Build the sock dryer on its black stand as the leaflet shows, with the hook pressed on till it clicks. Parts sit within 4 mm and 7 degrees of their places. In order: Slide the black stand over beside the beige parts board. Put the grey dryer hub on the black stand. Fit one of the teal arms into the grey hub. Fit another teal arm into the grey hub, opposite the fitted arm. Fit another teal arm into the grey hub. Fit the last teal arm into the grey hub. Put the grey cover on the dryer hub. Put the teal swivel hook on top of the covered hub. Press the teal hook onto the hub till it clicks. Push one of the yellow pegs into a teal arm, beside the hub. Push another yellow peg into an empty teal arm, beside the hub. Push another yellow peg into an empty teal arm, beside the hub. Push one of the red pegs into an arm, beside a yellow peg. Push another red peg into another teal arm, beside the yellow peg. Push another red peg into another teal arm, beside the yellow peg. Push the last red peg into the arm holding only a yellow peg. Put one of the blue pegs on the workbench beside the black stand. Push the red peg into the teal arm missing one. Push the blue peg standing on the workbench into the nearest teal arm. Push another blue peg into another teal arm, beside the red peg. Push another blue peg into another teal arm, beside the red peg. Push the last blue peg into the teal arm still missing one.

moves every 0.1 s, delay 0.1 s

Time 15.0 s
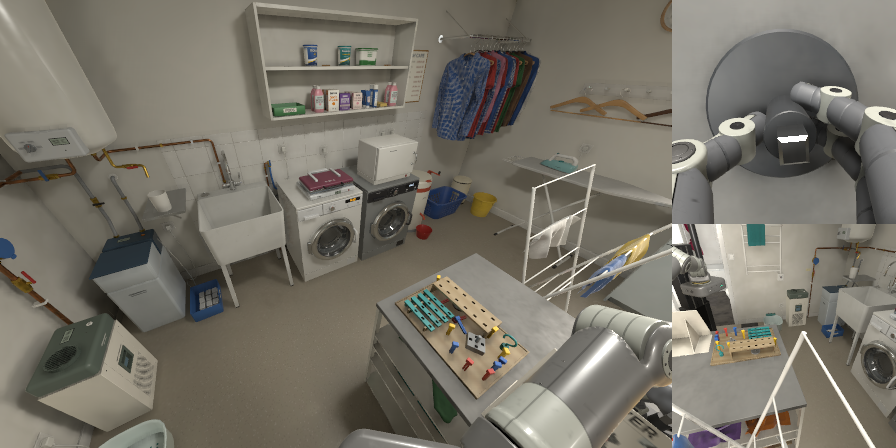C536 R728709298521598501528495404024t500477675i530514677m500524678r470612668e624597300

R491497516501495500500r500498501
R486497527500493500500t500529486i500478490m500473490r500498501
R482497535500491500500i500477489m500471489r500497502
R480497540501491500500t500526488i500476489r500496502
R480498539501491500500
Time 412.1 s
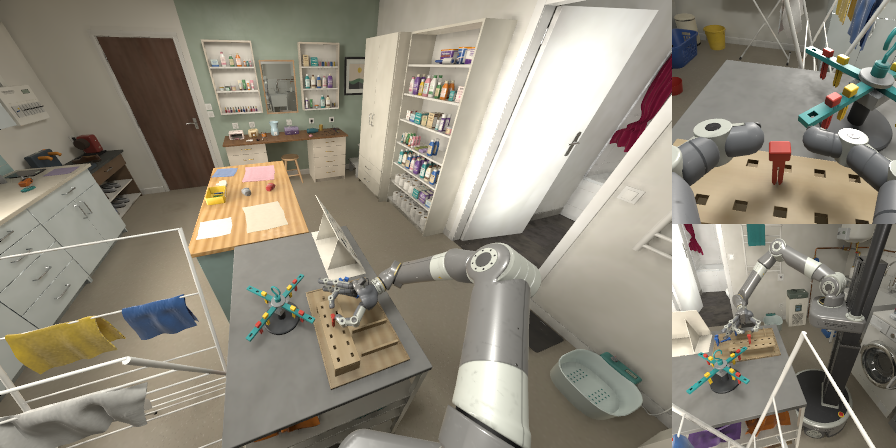C536 R498680367412529461459498591031t500472658i530625657m500526660r470624657e588589332

Rt500462521m500540520
Rt500448516m500549515
Rt500454506m500542505
Rt500472499m500528498
Rt500484496
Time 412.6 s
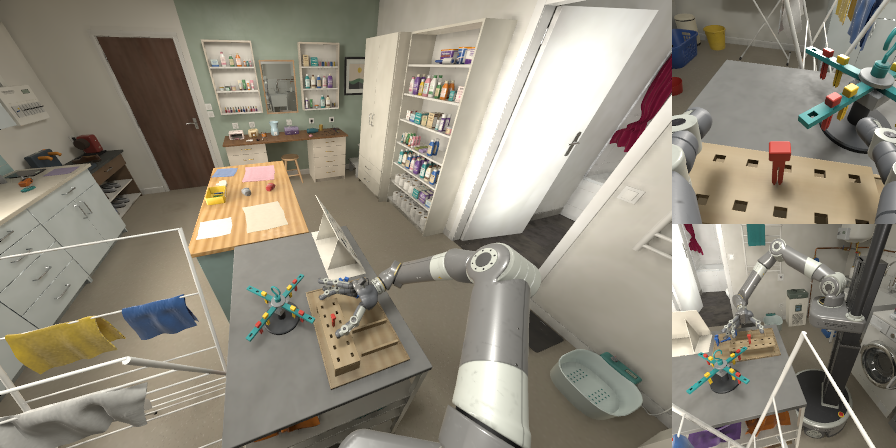C536 R498680367412529461459498591146t500415678i530625657m500584680r470624657e588589332

hold
hold
R500497500503501495500t500506500m500492500
R500495499505502490500t500511500m500488500
R500494498506502487500t500512500m500489500
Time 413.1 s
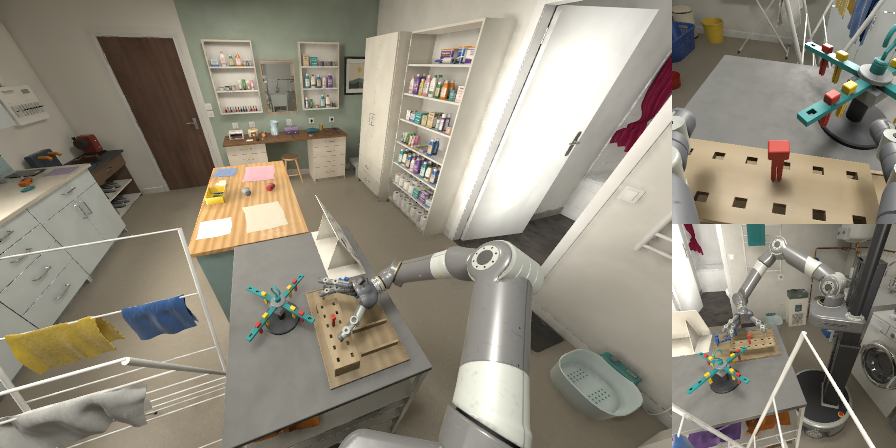C536 R498679367414536464460498592144t500415677i530625657m500582679r470624657e586583330

R500495499507502486500t500509499m500490499
R500494500507503486500t500507499m500490499
R499494499507503486500t500506499m500489499
R499494499507502485500t500506500m500488500
R499494499506502485500t500507500m500487500
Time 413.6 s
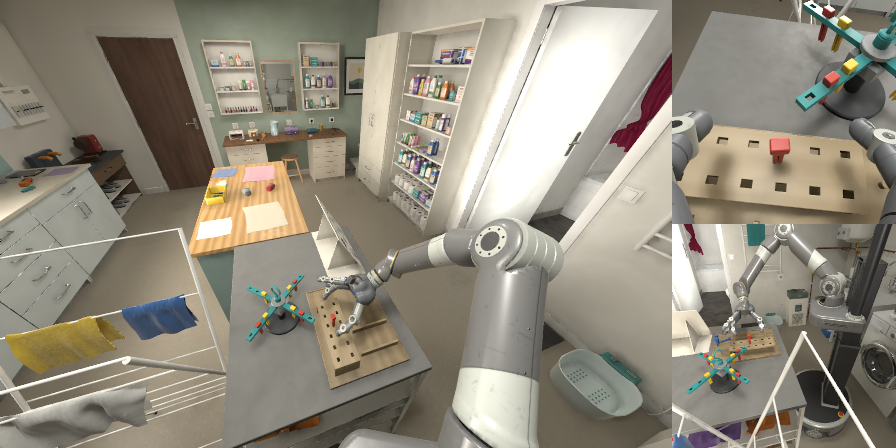C536 R498677367426562474464496593115t500427676i530625657m500565678r470624657e575563322

R499495499506502485500t500508500m500487500
R499495499506503486500t500509500m500488500
R499495499506504487500t500509500m500488500
R499496498505506487500t500509500m500488500
R499497498504509488500t500509500m500488500
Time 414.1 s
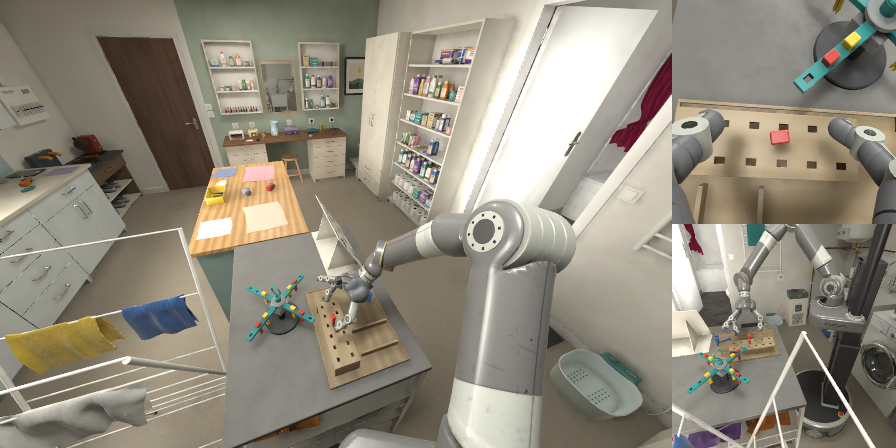C536 R498675367444582487470495595085t500438676i530625657m500546678r470624657e562548311

R499497499503511489500t500510500m500488500
R498498499503511490500t500510500m500488500
R498499499502511490500t500510500m500488500
R499499498502512489500t500512500m500488500
R498498499502512489500t500512500m500489500
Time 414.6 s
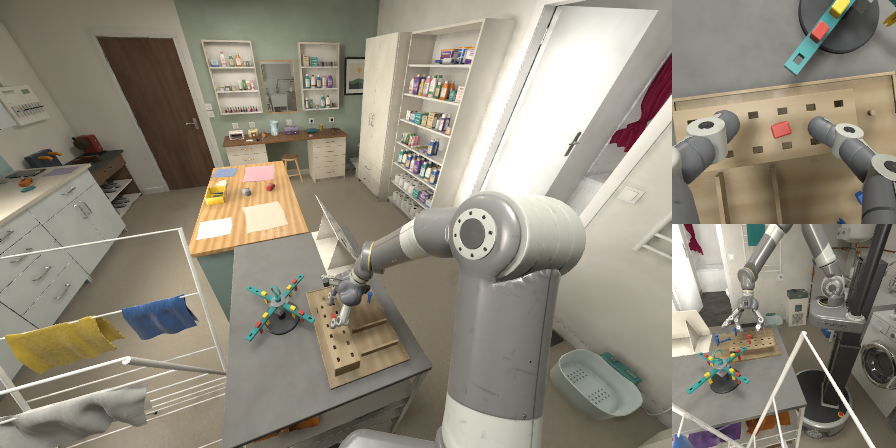C536 R498674366460592502491494599053t500452676i530625657m500528678r470624657e549540301

R498498499501511489500t500512500m500495500
R498498499500511489500t500512500m500496500
R498499499500511489500t500513500
R498498499500511489500t500513500
R499499499500510491500t500502500m500498500
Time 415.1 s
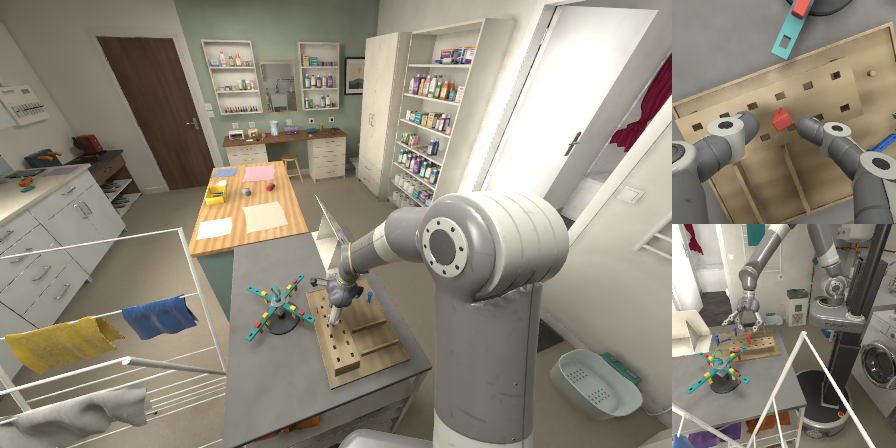C536 R497673366482598509514493599026t500472676i530625657m500521678r470624657e537537295

R499500500500509493500t500503499i500498502m500494498r500498502
R500500500499511495500t500504500i500500499m500499500r500501500
R500501500499513496500t500503499i500499500m500498499r500500501
R500502500500514497500t500505499i500498502m500495499r500496503
R500502500500515497500t500501500i500503497m500502501r500499500
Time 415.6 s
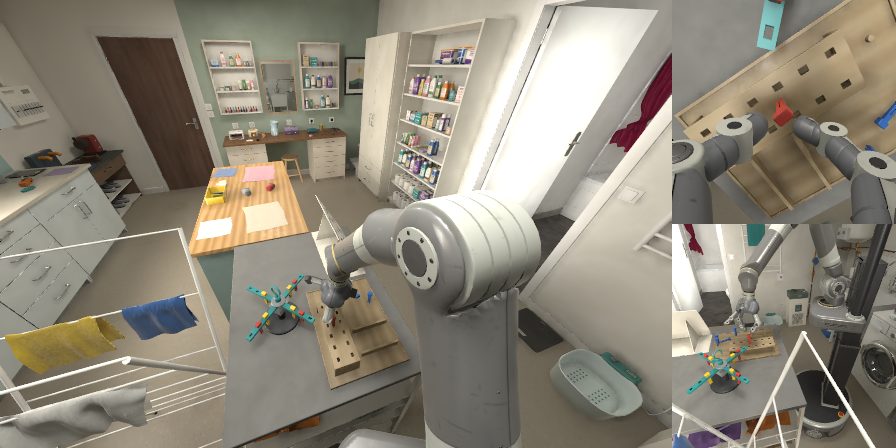C536 R497674366491599511535493594019t500475675i530620661m500517677r470623659e530537293

R500501500499515497500t500503500i500504496m500498500r500500499
R500501500499515498500i500505496m500505501r500503497
R500502500499515498500r500502499
R500502500498515497500r500501500
R500502500498515497500r500501500
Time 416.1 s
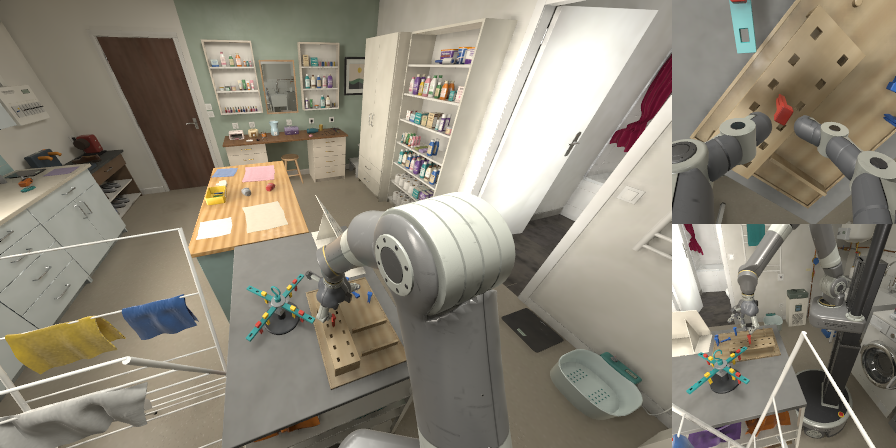C536 R498675366499599510560493579020t500477675i530622659m500520678r470625657e524538293

R500502501499515498500i500503497
R501502501499515498500
R501502500498515498500
R500502501498515498500
R500501501498514498500
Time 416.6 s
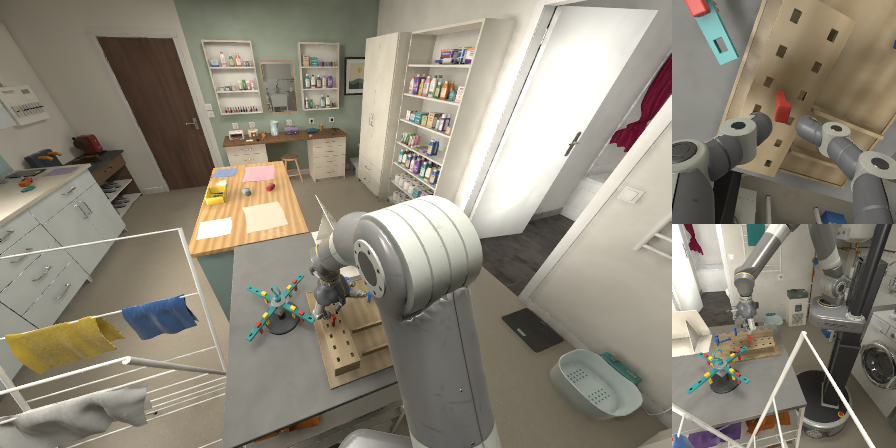C536 R498676367505600506581492558020t500478675i530622659m500521678r470624658e519540294

R501501500498511499500
R500501500499508500500
R500501500500505500500
R500500500
hold
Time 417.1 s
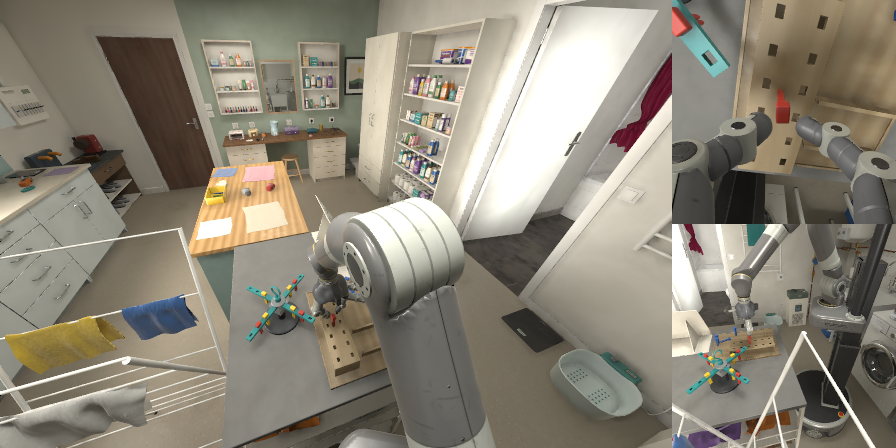C536 R498676367507600504588492547020t500478675i530622659m500521678r470624658e518541295

hold
R501509500499499500500
R501517499499498500500
R501518500
R501513500
R500507499
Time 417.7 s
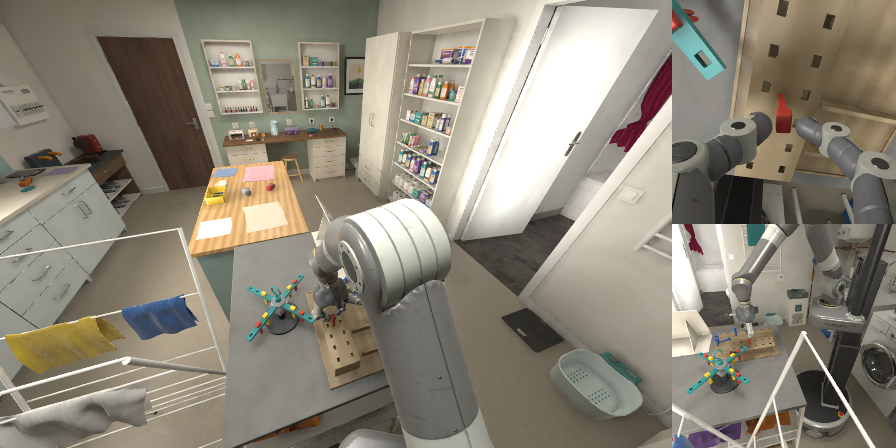C536 R498683367507600503587493548020t500478675i530622659m500521678r470624658e516544299

R500502499
hold
hold
Rt500504500i500502498m500495500r500501499
hold
Rm500495500
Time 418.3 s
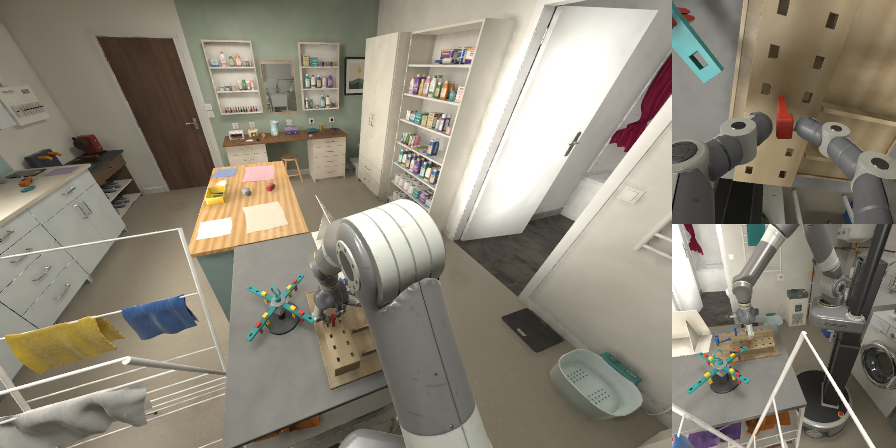C536 R498684367507600503587493548014t500480675i530621660m500517678r470624658e516544299

Rt500504500i500503497m500495500
Rt500499500m500499500
Rt500510496i500502498m500483492r500499500
Rt500521490i500499501m500467482r500496503
Rt500530484i500495504m500457472r500493506
R500499500i500493506m500459474r500494505
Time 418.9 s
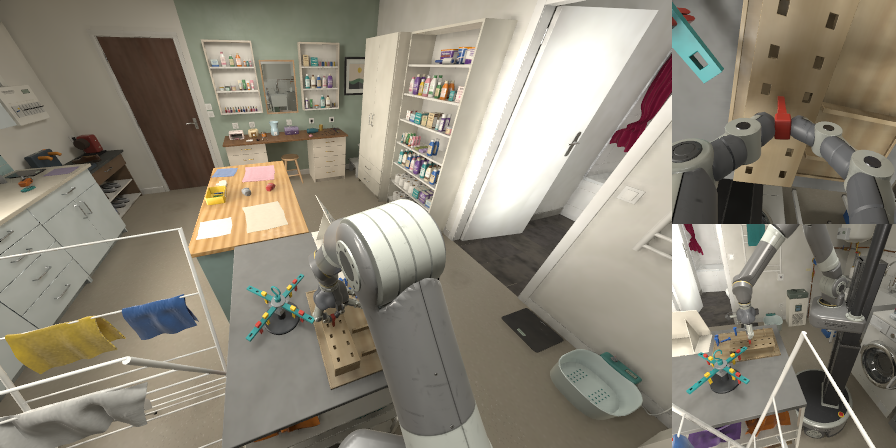C536 R498684367507600503587493548007t500483675i530618663m500513677r470616665e516544299

R500497500i500492506m500458473r500495504
R500490500500499500500t500528486i500493505r500495503
R500479500500498500500r500496503
R497469504500496500500i500499501r500497502
R491462510500494500500r500495503
